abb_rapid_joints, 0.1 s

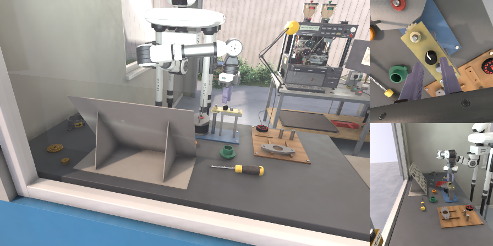R joints 14 104 -76 111 -71 97 32, 555 308 187, 0 0 -100, -93 37 0, 27. Torso joints 625. Base. Camera 1536 324 517, -89 -18 -43, -22 97 4
MoveAbsJ [13.5,104.2,-76.1,110.7,-71.4,97.4,32.1], vmax, fine, tool0;
g_MoveTo 26.8;
Set_torso [624.9];
Set_base [0.0,0.0,0.0];

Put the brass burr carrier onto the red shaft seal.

MoveAbsJ [13.4,104.8,-75.5,110.2,-70.7,98.0,32.0], vmax, fine, tool0;
Set_base [-0.1,0.0,0.0];
